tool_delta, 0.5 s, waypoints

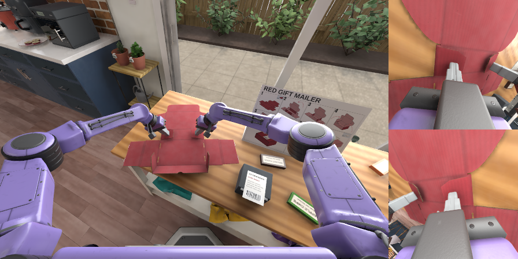R 17 618 495, -44 89 13, 89 45 2, 0. L -152 618 491, 43 89 16, 90 -44 2, 0. Base. Head 0 50. Camera 646, 0 77 64, 100 0 0

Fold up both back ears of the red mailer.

R501494495497499498501 L501506495503498502501 B500500500 E501500
